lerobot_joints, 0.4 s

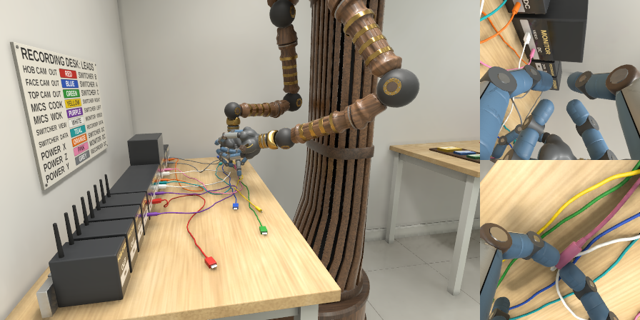R joints -40 -21 12 113 4 -93 26, 360 -127 43, 0 0 -100, 100 5 0, 8, tips 0 -14 161, 121 0 174, 0 13 160, -118 0 176. L joints -59 -42 10 111 -112 -22 -11, 436 55 192, 85 -50 -15, 45 56 69, 30, tips 0 25 179, 25 0 179, 0 -25 179, -25 0 179. Torso joints 600. Base. Camera 528 1252 436, -14 -96 -25, -99 15 -3
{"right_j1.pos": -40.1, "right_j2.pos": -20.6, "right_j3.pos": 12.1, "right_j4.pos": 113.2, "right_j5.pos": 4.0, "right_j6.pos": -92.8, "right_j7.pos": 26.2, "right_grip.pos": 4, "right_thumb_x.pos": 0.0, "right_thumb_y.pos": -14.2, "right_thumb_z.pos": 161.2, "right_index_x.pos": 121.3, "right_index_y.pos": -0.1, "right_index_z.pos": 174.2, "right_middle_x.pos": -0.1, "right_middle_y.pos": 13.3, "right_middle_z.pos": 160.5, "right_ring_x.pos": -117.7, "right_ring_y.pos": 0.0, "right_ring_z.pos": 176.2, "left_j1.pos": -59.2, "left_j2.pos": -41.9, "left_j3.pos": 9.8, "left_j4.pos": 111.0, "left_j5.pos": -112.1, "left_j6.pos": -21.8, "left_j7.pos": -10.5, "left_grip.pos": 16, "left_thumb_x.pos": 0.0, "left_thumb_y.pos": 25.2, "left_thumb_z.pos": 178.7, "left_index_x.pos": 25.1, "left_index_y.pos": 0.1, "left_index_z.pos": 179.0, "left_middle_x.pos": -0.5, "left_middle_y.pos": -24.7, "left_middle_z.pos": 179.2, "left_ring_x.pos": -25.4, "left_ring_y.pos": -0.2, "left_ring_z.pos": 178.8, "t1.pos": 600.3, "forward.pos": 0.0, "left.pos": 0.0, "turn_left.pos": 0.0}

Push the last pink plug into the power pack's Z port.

{"right_j1.pos": -40.0, "right_j2.pos": -20.7, "right_j3.pos": 12.4, "right_j4.pos": 113.2, "right_j5.pos": 4.1, "right_j6.pos": -92.9, "right_j7.pos": 25.8, "right_grip.pos": 0, "right_thumb_x.pos": 0.0, "right_thumb_y.pos": -12.6, "right_thumb_z.pos": 160.1, "right_index_x.pos": 116.2, "right_index_y.pos": -0.1, "right_index_z.pos": 176.7, "right_middle_x.pos": 0.1, "right_middle_y.pos": 10.8, "right_middle_z.pos": 159.5, "right_ring_x.pos": -115.7, "right_ring_y.pos": 0.0, "right_ring_z.pos": 177.2, "left_j1.pos": -59.2, "left_j2.pos": -41.9, "left_j3.pos": 9.8, "left_j4.pos": 111.0, "left_j5.pos": -112.1, "left_j6.pos": -21.8, "left_j7.pos": -10.5, "left_grip.pos": 16, "left_thumb_x.pos": 0.0, "left_thumb_y.pos": 25.7, "left_thumb_z.pos": 178.7, "left_index_x.pos": 25.2, "left_index_y.pos": 0.1, "left_index_z.pos": 179.0, "left_middle_x.pos": -0.4, "left_middle_y.pos": -24.8, "left_middle_z.pos": 179.1, "left_ring_x.pos": -25.5, "left_ring_y.pos": -0.2, "left_ring_z.pos": 178.7, "t1.pos": 600.4, "forward.pos": 0.0, "left.pos": 0.2, "turn_left.pos": 0.0}
